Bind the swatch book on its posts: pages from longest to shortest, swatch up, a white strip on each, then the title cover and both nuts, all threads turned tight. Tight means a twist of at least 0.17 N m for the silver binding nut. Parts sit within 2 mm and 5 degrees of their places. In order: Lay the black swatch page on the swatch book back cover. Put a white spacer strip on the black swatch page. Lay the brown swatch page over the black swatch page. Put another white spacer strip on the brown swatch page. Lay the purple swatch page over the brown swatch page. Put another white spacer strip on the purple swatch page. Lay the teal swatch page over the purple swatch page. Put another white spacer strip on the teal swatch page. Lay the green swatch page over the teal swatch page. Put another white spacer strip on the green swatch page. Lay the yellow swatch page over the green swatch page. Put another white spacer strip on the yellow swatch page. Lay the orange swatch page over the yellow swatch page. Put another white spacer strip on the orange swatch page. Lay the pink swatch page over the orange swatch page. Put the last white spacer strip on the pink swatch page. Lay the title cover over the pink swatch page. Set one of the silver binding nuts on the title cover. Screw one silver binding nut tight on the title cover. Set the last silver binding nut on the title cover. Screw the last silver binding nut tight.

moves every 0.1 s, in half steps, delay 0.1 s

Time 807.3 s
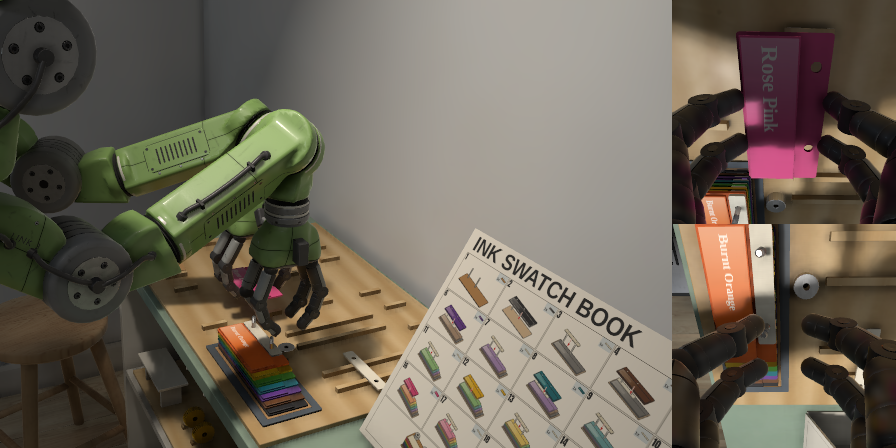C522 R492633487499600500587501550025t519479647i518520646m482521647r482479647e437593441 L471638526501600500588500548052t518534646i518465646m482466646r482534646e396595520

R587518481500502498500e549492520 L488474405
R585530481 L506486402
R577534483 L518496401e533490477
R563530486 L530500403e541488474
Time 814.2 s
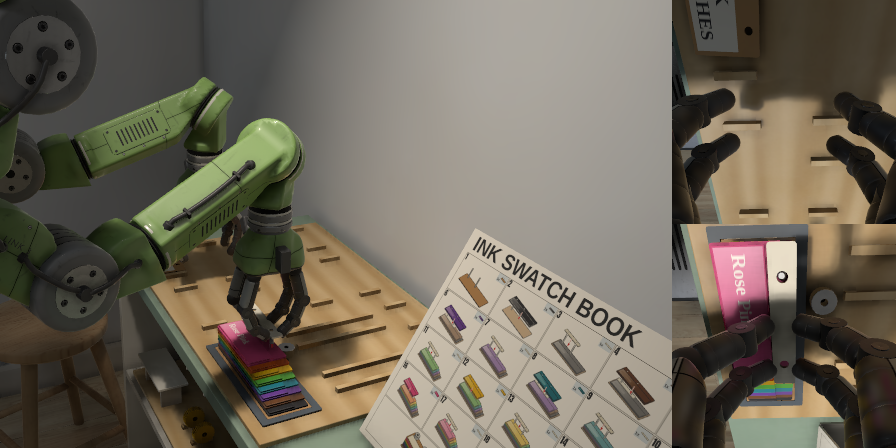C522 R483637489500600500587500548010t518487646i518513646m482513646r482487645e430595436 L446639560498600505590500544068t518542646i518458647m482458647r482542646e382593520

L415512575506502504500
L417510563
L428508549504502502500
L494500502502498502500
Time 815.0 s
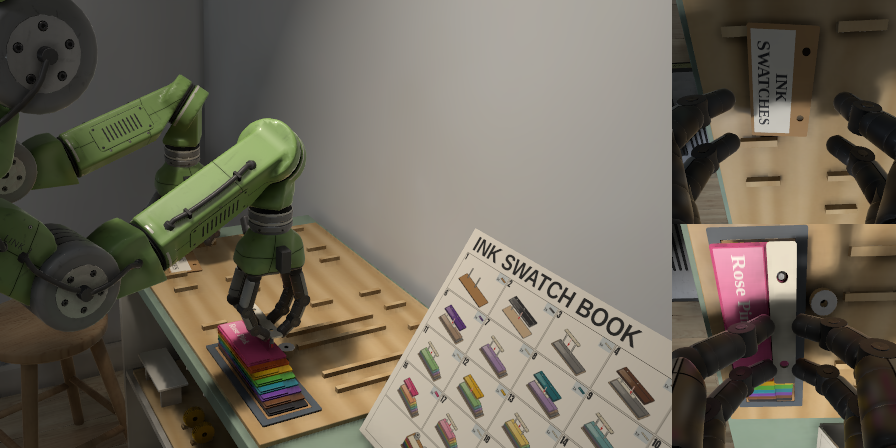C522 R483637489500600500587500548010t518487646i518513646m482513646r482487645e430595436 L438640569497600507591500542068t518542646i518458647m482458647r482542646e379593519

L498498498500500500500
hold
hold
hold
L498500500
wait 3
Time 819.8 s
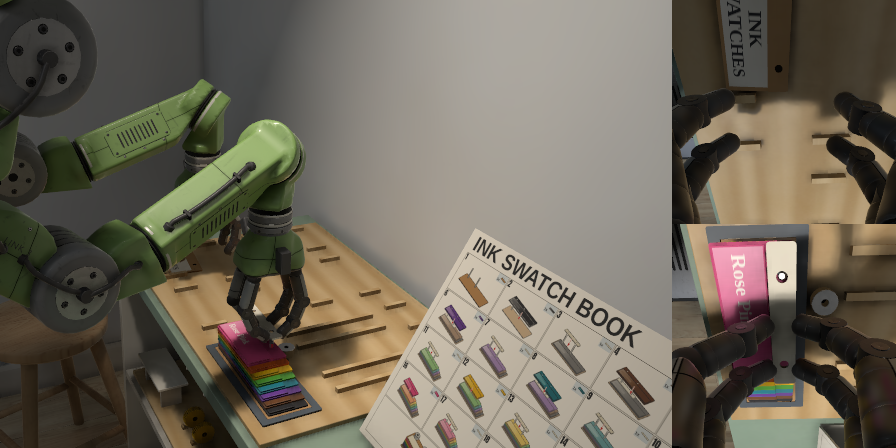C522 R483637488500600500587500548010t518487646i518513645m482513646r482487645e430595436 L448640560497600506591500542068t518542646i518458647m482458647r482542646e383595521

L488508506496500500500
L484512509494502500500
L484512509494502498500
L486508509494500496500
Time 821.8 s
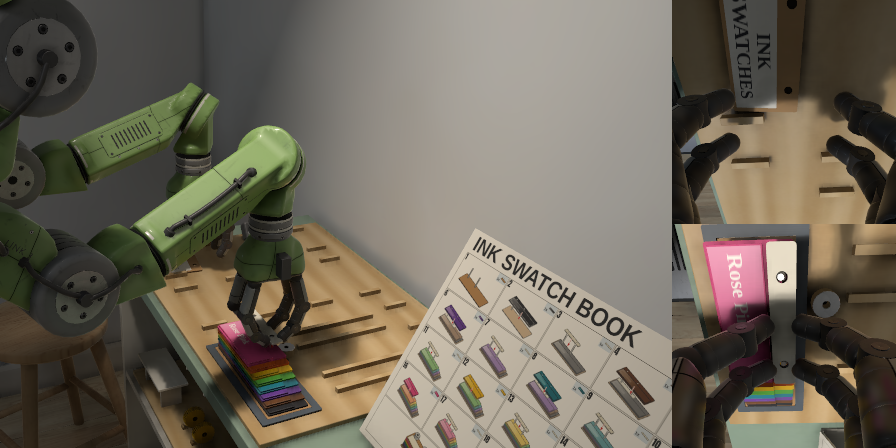C522 R483639488500600500588500548010t518487646i518513645m482513646r482487645e430597436 L444644563500600500591500541068t518542646i518458647m482458647r482542646e382596521

hold
hold
hold
R498500498500498500500
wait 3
Rt500514494i500480490m500481491r500519492
R498500500t500499500i500499500m500499500r500501500
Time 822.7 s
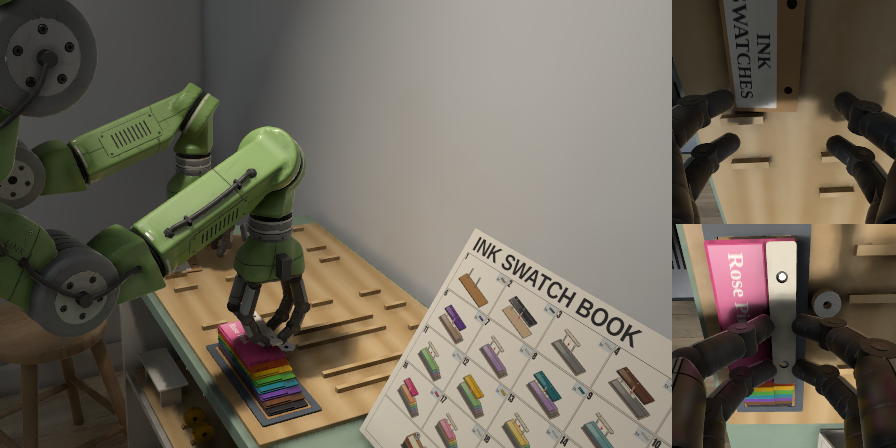C522 R483639488500600500587500549010t518487646i518513645m482513646r482487645e430597436 L444644563500600500591500541068t518542646i518458647m482458647r482542646e382596521

Ri500501500m500501500r500499500
Rt500499500i500501500m500501500r500499500
Rt500499500i500501500m500501500r500499500
Rt500498500i500502500m500502500r500498500
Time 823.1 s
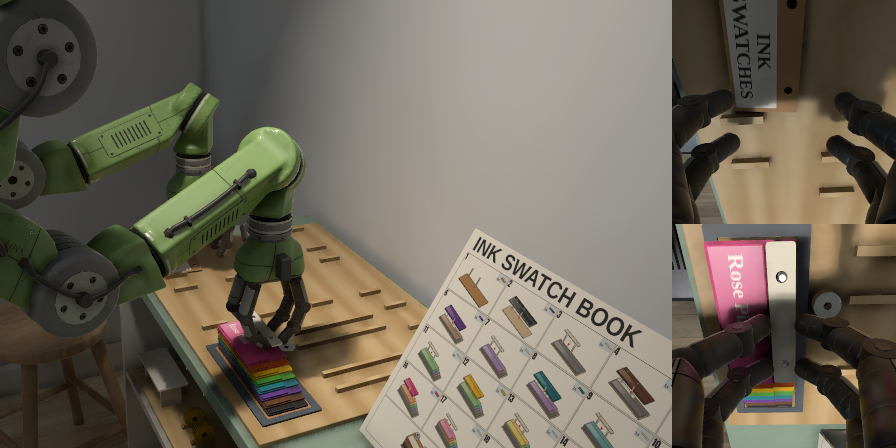C522 R483639488500600500587500549015t518484646i518516646m482516646r482484646e430597436 L444644563500600500591500541068t518542646i518458647m482458647r482542646e382596521

Rt500492500i500508500m500508500r500492500
hold
hold
hold
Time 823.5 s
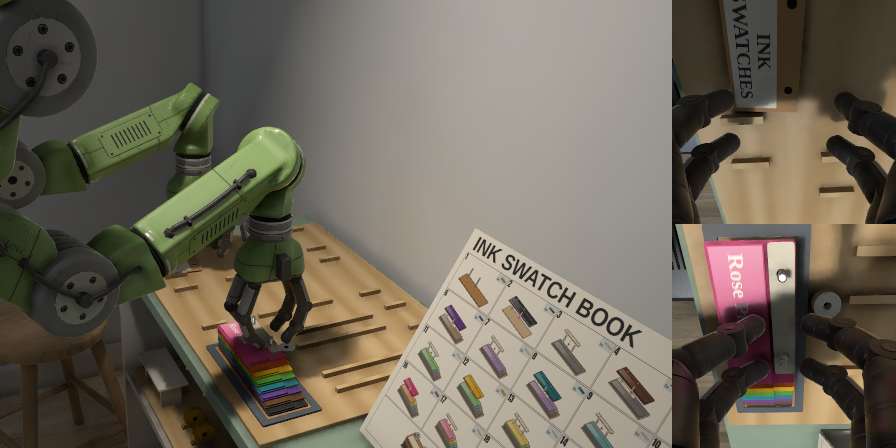C522 R483639488500600500587500549029t518477646i518522646m482522646r482478646e430597436 L444644563500600500591500541068t518542646i518458647m482458647r482542646e382596521

R500492498
R502480498
R514472503
R538470511
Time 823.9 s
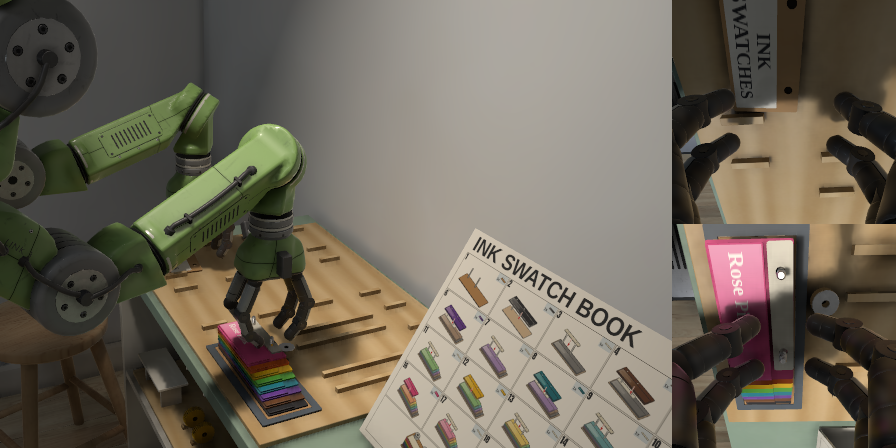C522 R483637488500600500587500549031t518476646i518524646m482524646r482476646e431595437 L444644563500600500591500541068t518542646i518458647m482458647r482542646e382596521

R565476521500494500500
R589488528500482500500
R603500530500462498500
R607510530500440496500
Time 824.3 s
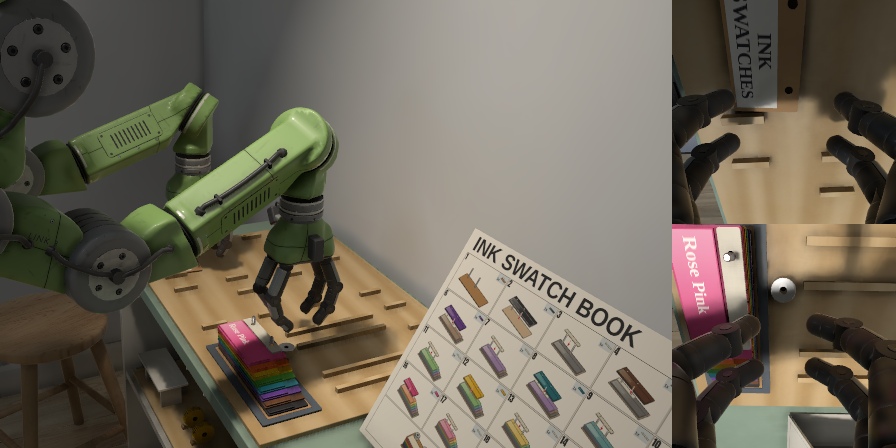C522 R498633493500600499582501557031t518476646i518524646m482524646r482476646e444591447 L444644563500600500591500541068t518542646i518458647m482458647r482542646e382596521

R605514530500426494500
R603516532502420492500
R605516532502420492500e571476539
R605516530500420494500e575466539
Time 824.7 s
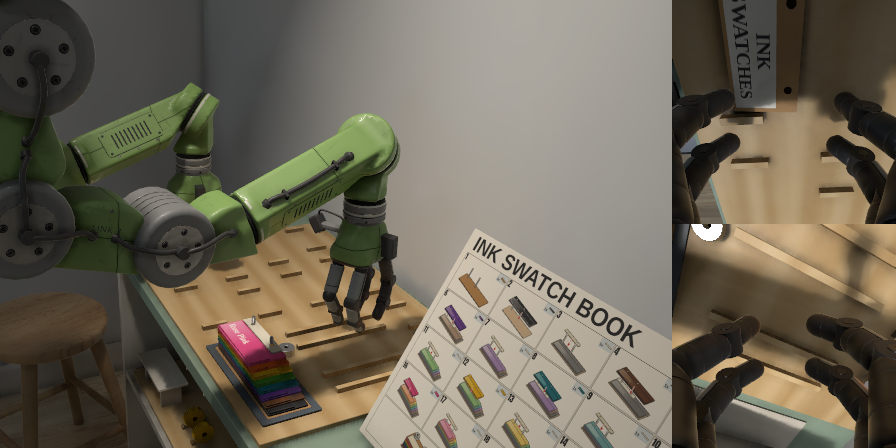C522 R520637500502600500543499590031t518476646i518524646m482524646r482476646e460587456 L444644563500600500591500541068t518542646i518458647m482458647r482542646e381596520

R605516530500418494500
R603516532502418492500
R595514530502418492500
R577512523502420492500
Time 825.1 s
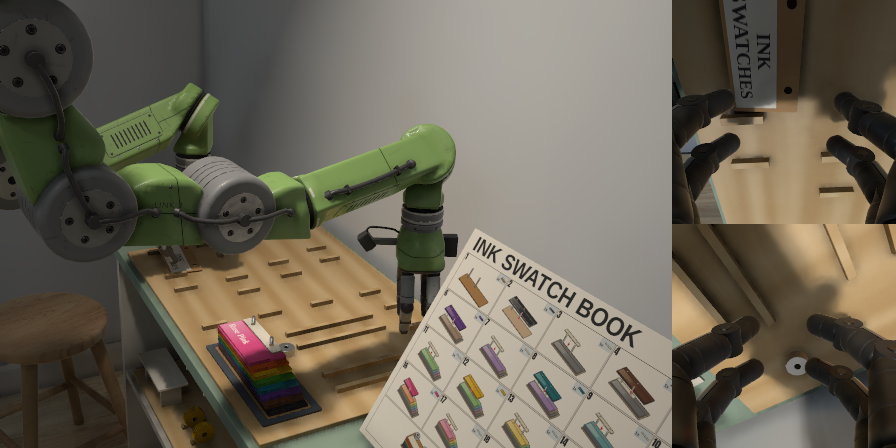C522 R542640506504600501487499599031t518476646i518524646m482524646r482476646e476578464 L444644563500600500591500541068t518542646i518458647m482458647r482542646e381596520

R555508516502436494500
R534504509502464494500
R518500505502486496500
hold
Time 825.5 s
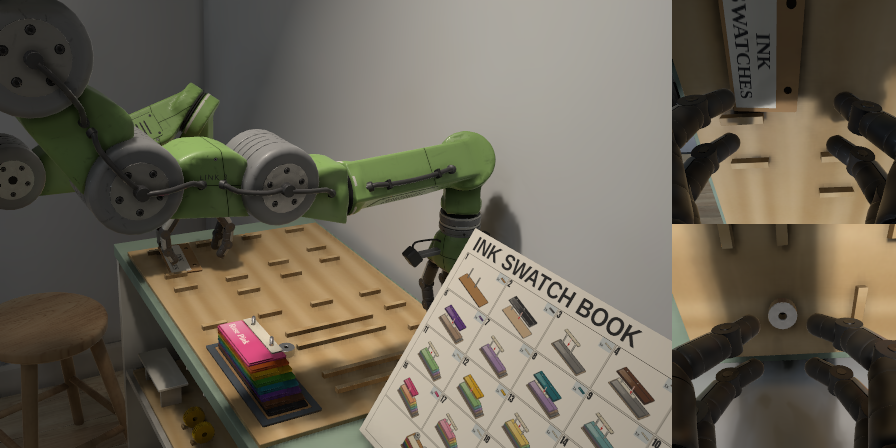C522 R553642509506600503452500588031t518476646i518524646m482524646r482476646e483573467 L444644563500600500591500541068t518542646i518458647m482458647r482542646e381596520

hold
R498500500
hold
hold
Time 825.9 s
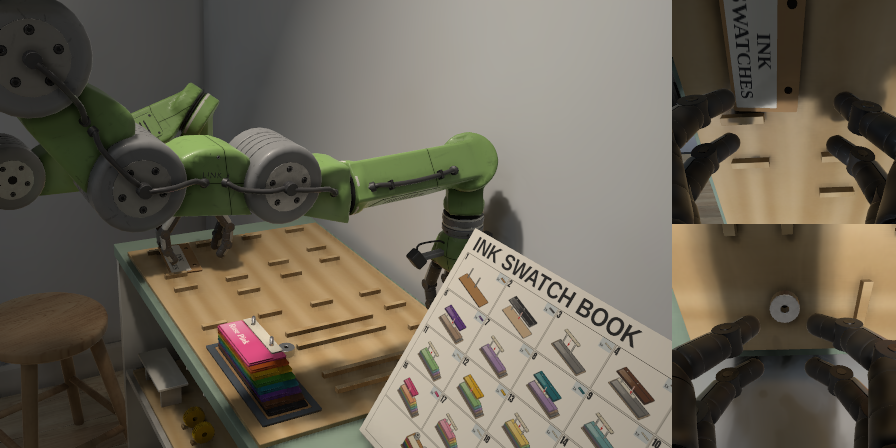C522 R553642509507600504452500587031t518476646i518524646m482524646r482476646e483574467 L444644563500600500591500541068t518542646i518458647m482458647r482542646e381596520

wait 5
R500498498
R500498494 B500502500
R502498490 B500505500
R505498486 B500508500
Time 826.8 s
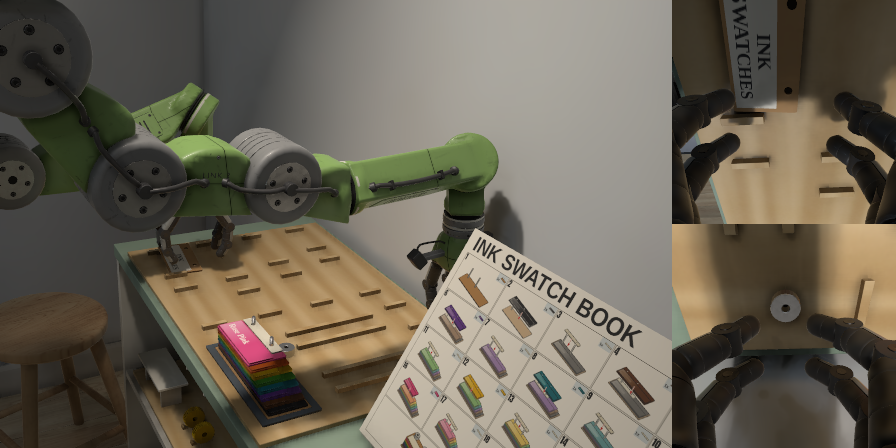C522 R554642509507600504452499588031t518476646i518524646m482524646r482476646e483574467 L444643564500600500591500541068t518542646i518458647m482458647r482542646e381596521

R507498484 B500510500
R509498480 B500512500
R511498476 B500513500
R513498474 B500514500
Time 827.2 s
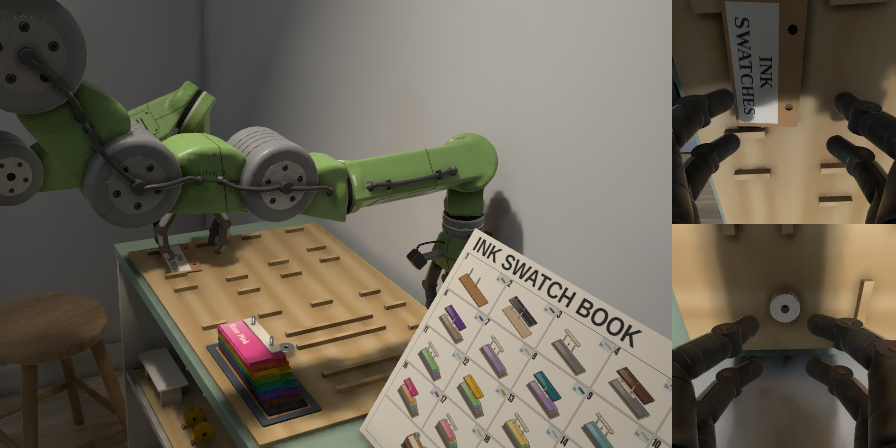C522 R554642509507600504452500587031t518476646i518524646m482524646r482476646e482574469 L441644568500600500591500541068t518542646i518458647m482458647r482542646e379596525

R513498472 B500515500
R513498470 B500516500
R513498470 B500516500
R511498472 B500516500
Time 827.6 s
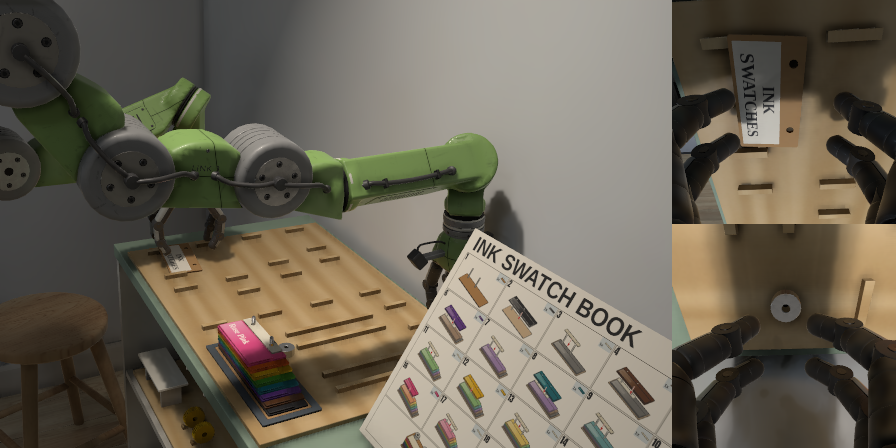C522 R554642509507600504452499588031t518476646i518524646m482524646r482476646e480573472 L438644574500600500591500541068t518542646i518458647m482458647r482542646e376596531

R511498474 B500515500
R511498476 B500514500
R511498478 B500512500
R507498482 B500510500
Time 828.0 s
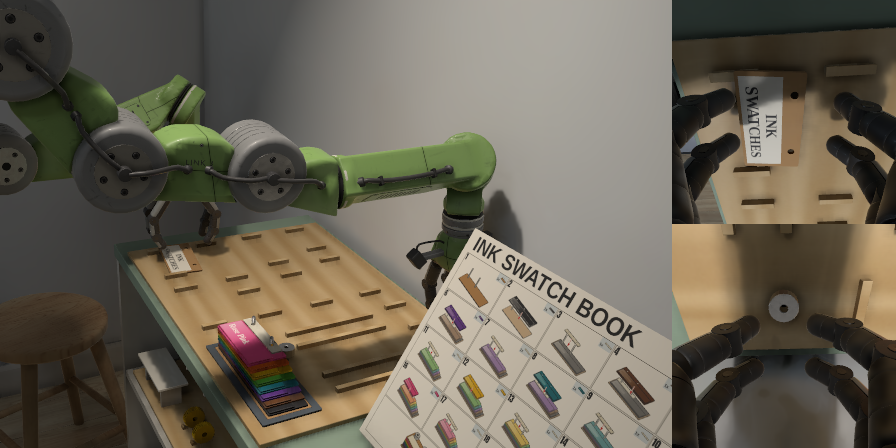C522 R553642510507600504452500587031t518476646i518524646m482524646r482476646e479573475 L435644579500600500591500541068t518542646i518458647m482458647r482542646e373596536

R505500484 B500508500
R502500488 B500506500
R502498492
hold
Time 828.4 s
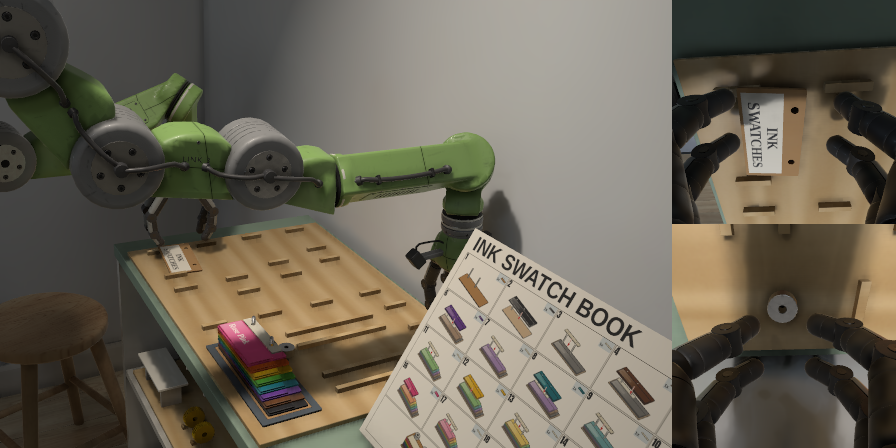C522 R553642510507600504452500588031t518476646i518524646m482524646r482476646e478573476 L434644581500600500591500541068t518542646i518458647m482458647r482542646e372596538

hold
hold
hold
hold
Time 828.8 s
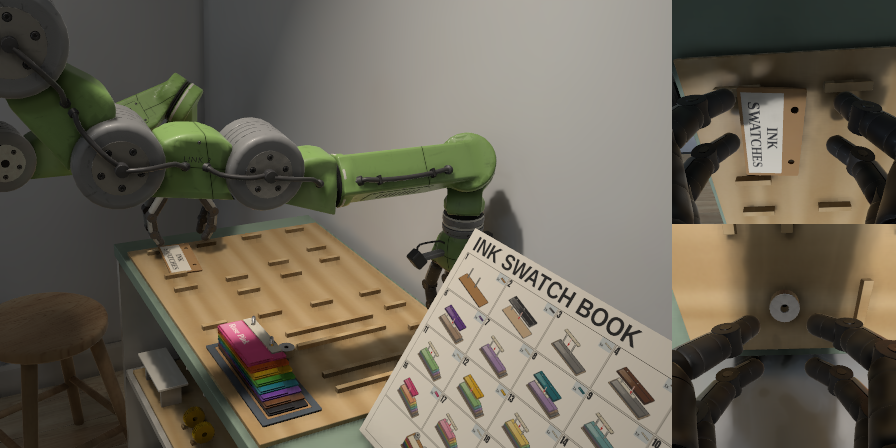C522 R554642509507600504452500588031t518476646i518524646m482524646r482476646e478573476 L434644581500600500591500541068t518542646i518458647m482458647r482542646e372596538

R496506500 L498502492
R496516502 L497504484
R496524502 L497508476
R498524502 L497510476
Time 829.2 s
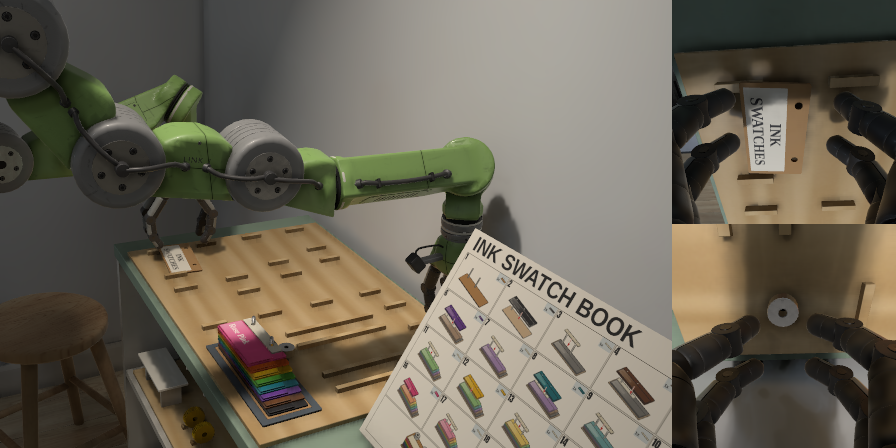C522 R553645510507600504452500587031t518476646i518524646m482524646r482476646e478574477 L434645578500600500591500541068t518542646i518458647m482458647r482542646e370596537

R498522500 L499516480
R498516500500500498500 L499520486
R498512500 L498520494
R498506500 L498516498
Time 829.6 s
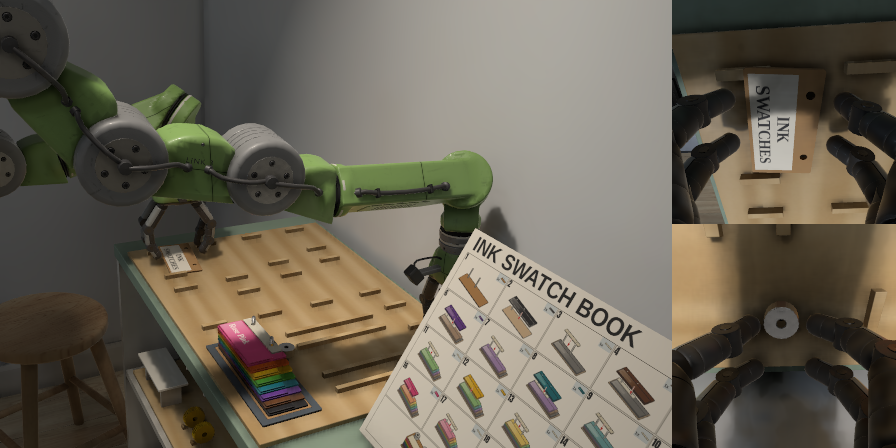C522 R553649510507600504452500587031t518476646i518524646m482524646r482476646e479575477 L434648575500600500591500541068t518542646i518458647m482458647r482542646e369598536

L498510500
R498500498 L498508500
hold
hold
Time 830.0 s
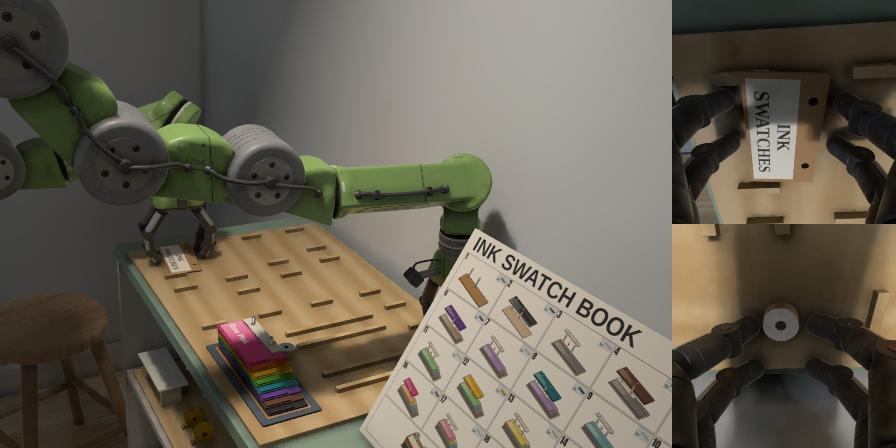C522 R553650510507600504452500588031t518476646i518524646m482524646r482476646e479575477 L434650575500600500591500541068t518542646i518458647m482458647r482542646e369599536

hold
Rt500505500i500495500m500495500r500505500 Lt500494500i500506500m500506500r500494500
Rt500510500i500490500m500490500r500511500 Lt500489500i500511500m500511500r500489500
Rt500503499i500495499m500495499r500505499 Lt500488500i500512500m500512500r500488500
Rt500508497i500487496m500488496r500512496 Lt500488500i500512500m500512500r500488500
Rt500512495i500481492m500484493r500516493 Lt500498499i500504499m500504499r500497499
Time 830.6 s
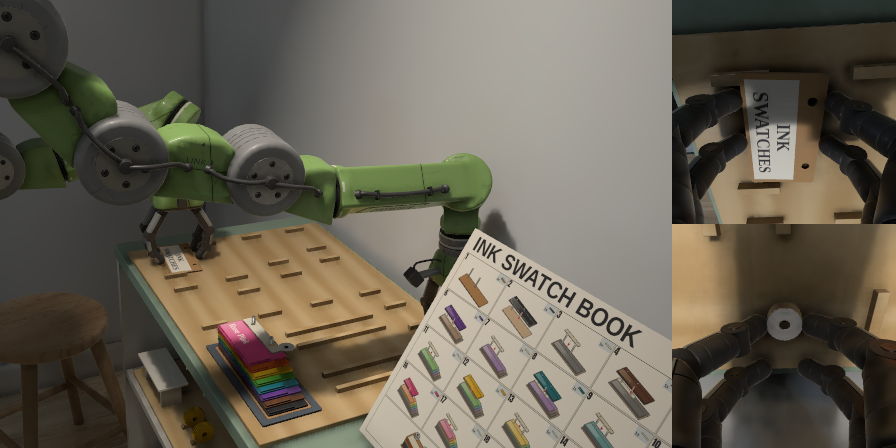C522 R553650510507600504452500588022t518481646i518520646m482517646r482484646e479575477 L434650575500600500591500541054t518534647i518464647m482465647r482534647e369599536

Rt500513495m500484493 L498500498t500493498i500512498m500512498r500490498
Rt500512496i500485495m500492497r500508497 Lt500487496i500520495m500520495r500482495
Rt500507498i500491497m500502501r500498501 Lt500485496i500522495m500521495r500479495
R496492500t500505498i500493498m500504502r500496502 L498494498
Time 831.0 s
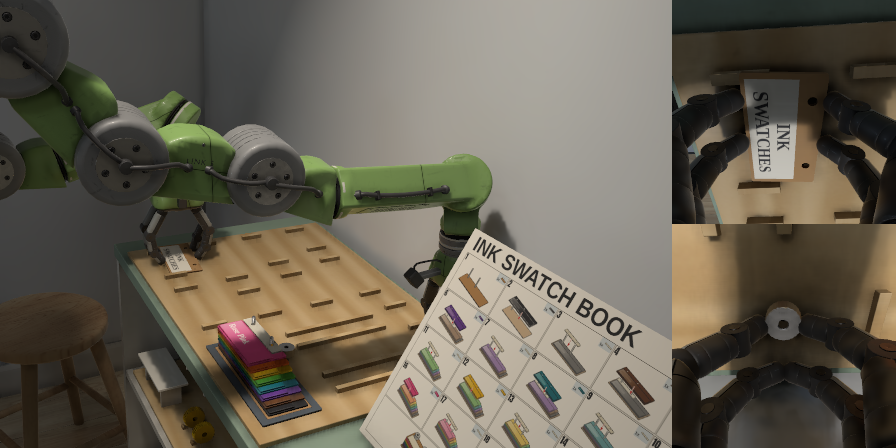C522 R553650510507600504452500588019t518483646i518518646m482506642r482494642e479575477 L434650575500600500591500541053t518534646i518465647m482466646r482533646e368599536

R496482498t500505499 L500484498r500482496
R492472494 L504476488t500488498i500519496m500513498r500490498
R485462485 L513470468m500507499r500495499
R467466473t500507498i500491498m500499500r500501500 L526470443t500492499i500512497m500502500r500498500
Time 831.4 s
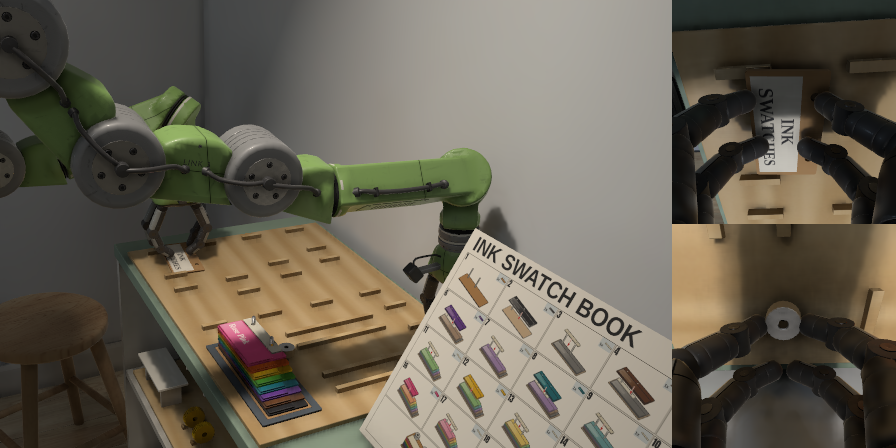C522 R553646509507600504452500588020t518482646i518518646m482510643r482490644e476576476 L435647574500600500591500541038t519528645i518474645m482483643r482518643e369597536

R452474458t500508497i500489497m500497499r500503499 L539482419498498498500t500487497i500515496m500510497r500489497
R440484448t500510496i500487496m500495498r500505498 L546494406t500488498i500512497m500511497r500488497
R448490454t500511495i500484494m500493497r500507497 L537500417t500502503i500496504m500496504r500504504
R471496475t500512495i500482493m500493497r500507497 L520500457t500507504
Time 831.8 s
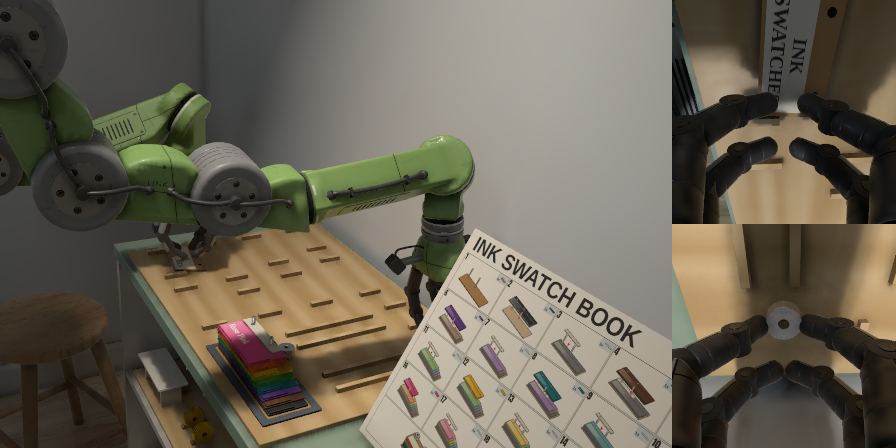C522 R543641501508600505452500588019t518483646i518518646m482507642r482493643e465583469 L443643557500600500591500542005t518512643i518491641m482491641r482508641e370598537

Rt500512495i500481492m500493497r500507497 Lt500501501i500500502m500500502r500501502
Rt500509497i500484494m500497499r500503499 L500500502t500501501i500497502m500497502r500503502
Rt500505498i500491497m500503501r500497501 Lt500495498i500506498m500506498r500494498
Rt500504499i500492498m500504502 Lt500501501i500496501m500496501r500504501
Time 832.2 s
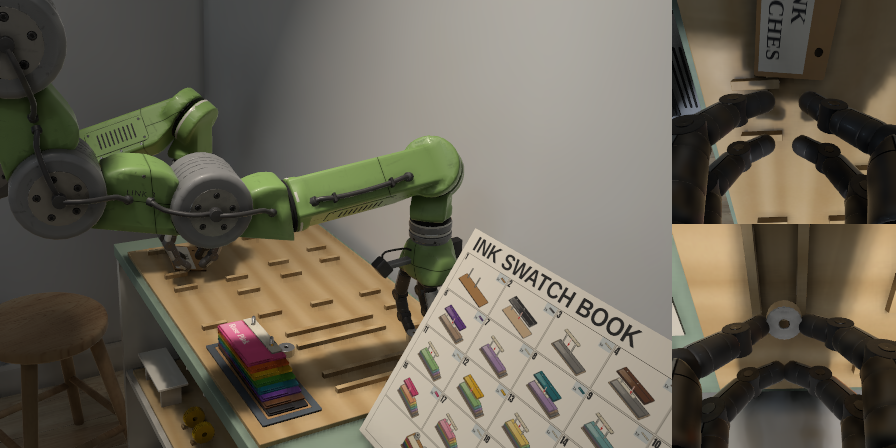C522 R541641499507600504452500588019t518483646i518518646m482506642r482493643e464583468 L444644554500600499591500542016t518517646i518486646m482486646r482515646e371598537

Rr500497501 Lt500502501i500496501m500495501r500504501
R494498496 L496498504t500509502i500489502m500489502r500511502
R488496490t500506498 L494498512500502500500t500513501i500485501m500485501r500514501
R481496483t500508498i500491497m500499500r500501500 L491498520500504500500t500516500i500482500m500483500r500517500
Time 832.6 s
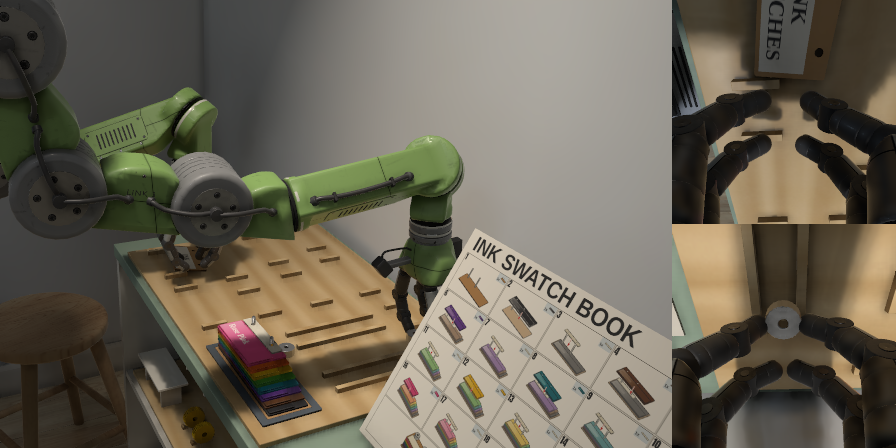C522 R540641499507600504452500588020t518482646i518518646m482510644r482491643e463583468 L444644555501600499591500542026t518522647i518480647m482480647r482520647e371598537

R475496479 L489500526t500517500i500481500m500481500r500519500
R467494475 L487498530502504500500t500513500i500486500
R463494469 L485498533m500491500r500509500
R459494464t500508497i500489496m500498499r500502499 L485498535500504500500
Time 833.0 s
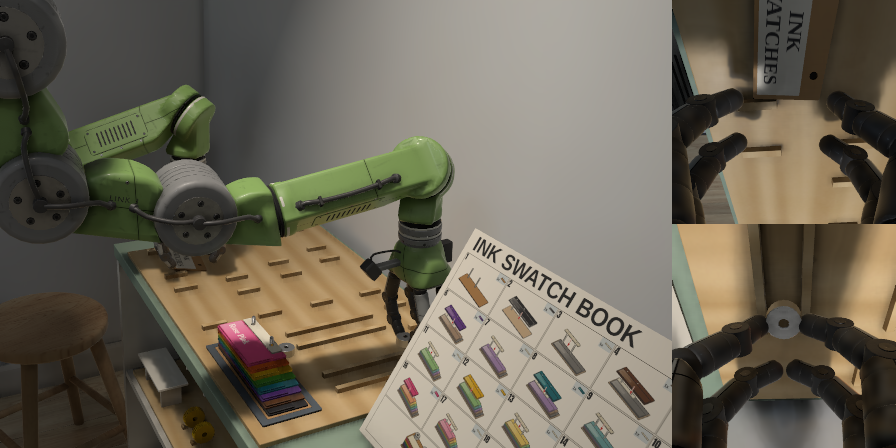C522 R535640494508600504452500588019t518483647i518518646m482509644r482491643e457586464 L442643560500600500592500539064t518541647i518460647m482460647r482540647e370597537

R461494464t500509496i500487495m500496498r500504498 L485498535500504500500
R461494466t500511496i500485495m500494498r500505498 L485498533
R461496466t500512495i500483494m500493497r500506498 L485500531502504500500
R465496471t500513495i500481493m500492497r500507497 L487500528
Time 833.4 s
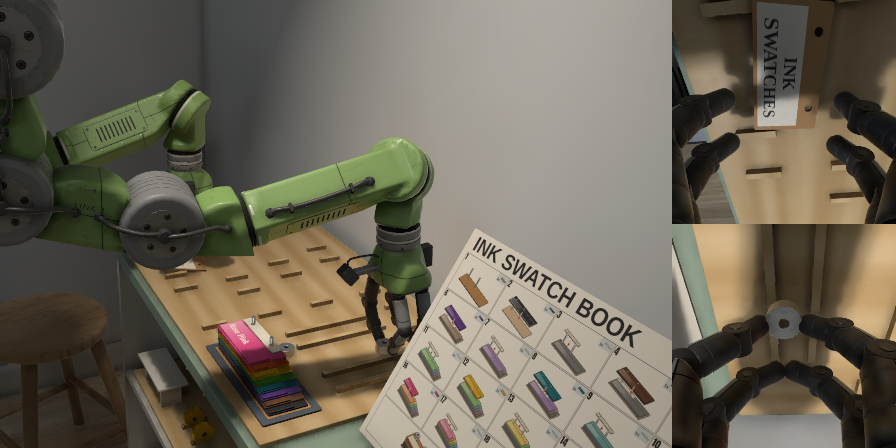C522 R527639487508600504452500588018t518483646i518518646m482506643r482493642e448588460 L439643568501600499593500537068t518542647i518458647m482458647r482542647e370597537

R471496475t500514494i500480492m500492496r500508496 L489498522502504500500
R479496481t500513495r500507497 L493498518
R483498485t500509497i500487496m500499500r500502500 L493498514
R490498492t500506498i500491497m500503501r500498501 L496498508500502500500
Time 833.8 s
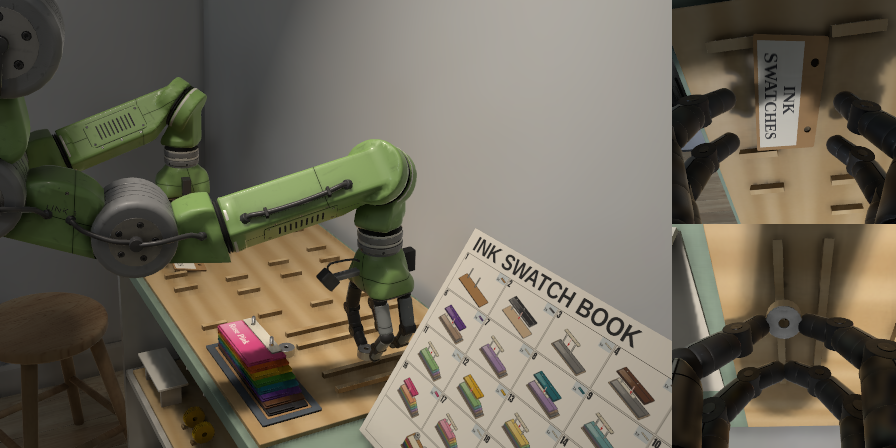C522 R522638482508600504452500588018t518483646i518517646m482506643r482494642e443589458 L437643572500600500594500535068t518542647i518458647m482458647r482542647e370596537

hold
Rm500501500
R498498500
hold
L500506500
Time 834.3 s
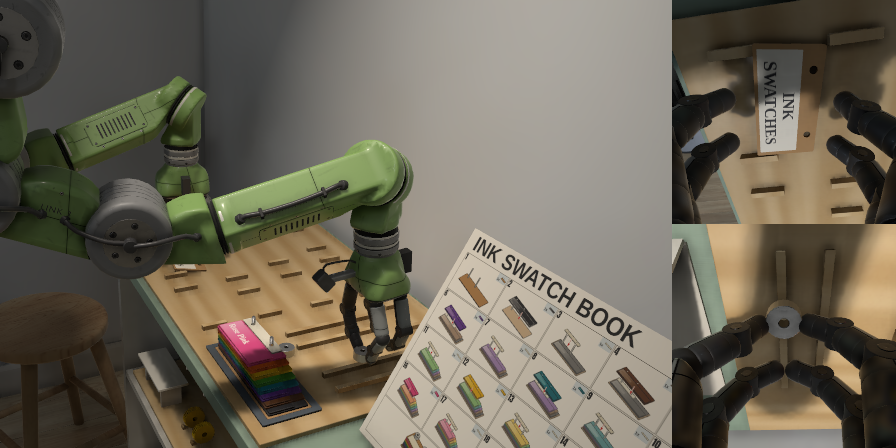C522 R521639481507600504452500588019t518483647i518518647m482508644r482492643e443589457 L437643573500600500594500534068t518542647i518458647m482458647r482542647e370596537

L500514500
L500520500
L498524500
L498522500
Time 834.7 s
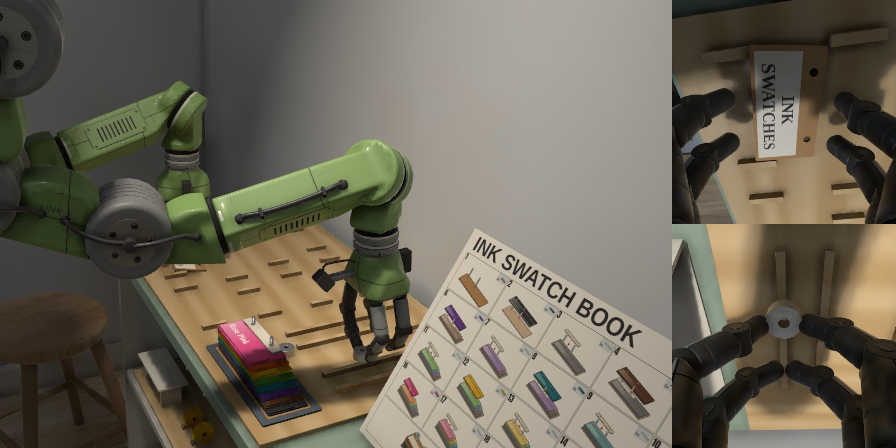C522 R521638481507600504452500588019t518483647i518518647m482508644r482492643e443589457 L437646573500600500594500534068t518542647i518458647m482458647r482542647e370598537

L498518500
L498512500
L498508500
hold
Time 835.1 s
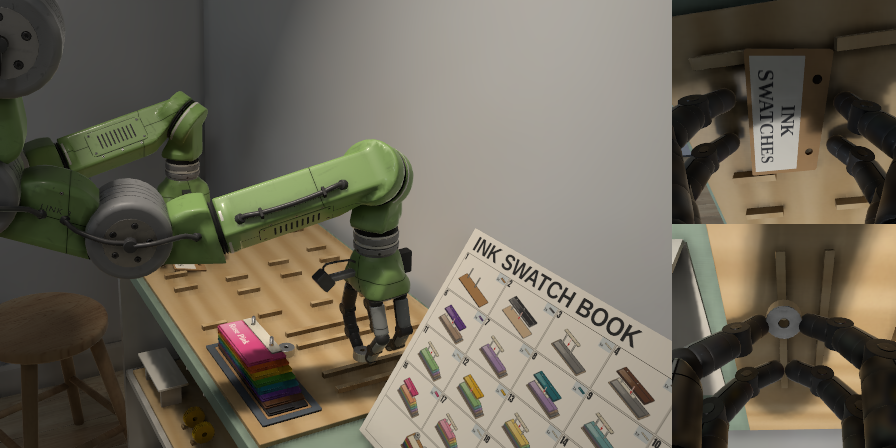C522 R521638481507600504452500588019t518483647i518518647m482508644r482492643e443589457 L437650573500600500594500534068t518542647i518458647m482458647r482542647e370599537

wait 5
Lt500497500i500503500m500503500r500497500
Lt500491500i500509500m500509500r500491500
Lt500488500i500512500m500512500r500488500
Lt500488500i500512500m500512500r500488500
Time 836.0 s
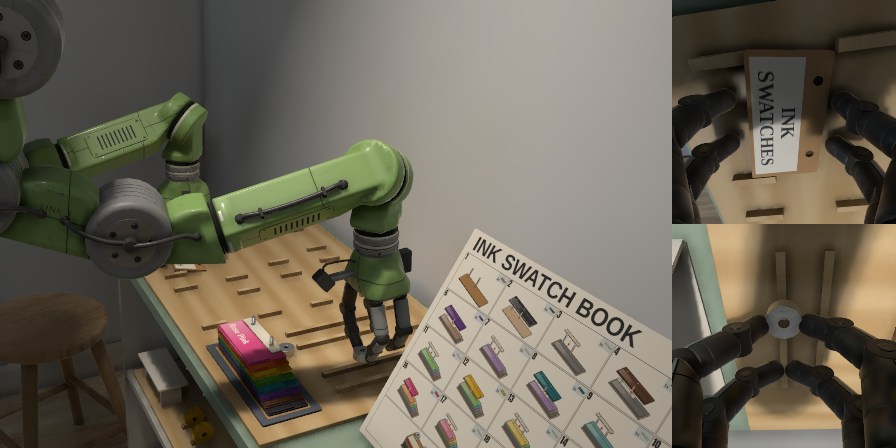C522 R521638481507600504452500588019t518483647i518518647m482508644r482492643e443589457 L437650573500600500594500534059t518537647i518461647m482461647r482537647e370599537

Lt500500499i500512500m500512500r500488500
L500502500i500500499m500500499r500488500
Li500499499r500487499
Lt500494499i500507498m500508498r500494498
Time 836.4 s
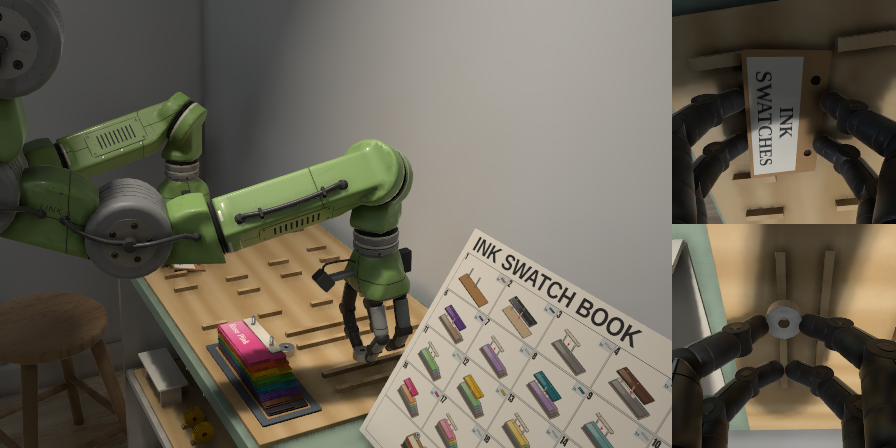C522 R521638481507600504452500588019t518483647i518518647m482508644r482492643e443589458 L437650573501600500594499534053t518534646i518465647m482465647r482529647e370599537

L498504498500500502500t500486498i500520496m500520496r500485495
L496504498t500480495i500530492m500530492r500476491
Lt500483495i500529491m500530491r500473490
Lt500486496i500519494m500519494r500481493
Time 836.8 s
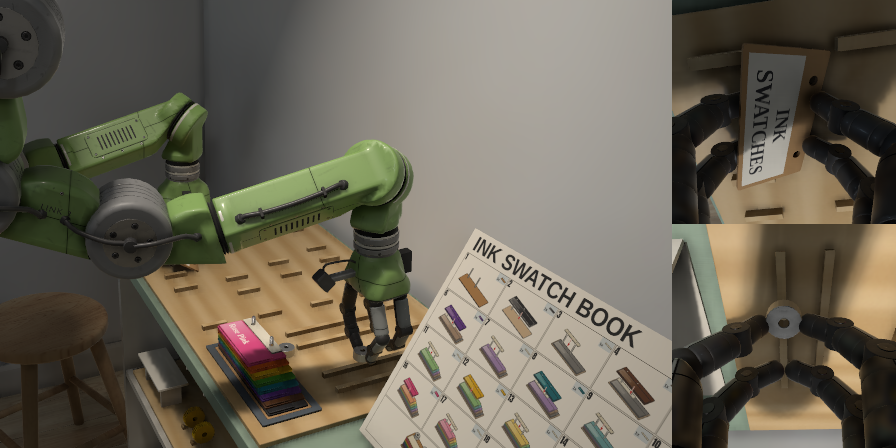C522 R521639481507600504452500588019t518483647i518518647m482508644r482492643e443589458 L437650573500600500594500534016t518518643i518486642m482485642r482513642e370599537

L498502500t500491499i500509499m500510498r500490498
Lt500493499i500506500m500510498r500489498
L498504498t500493499i500508498m500511497r500487496
Lr500488495
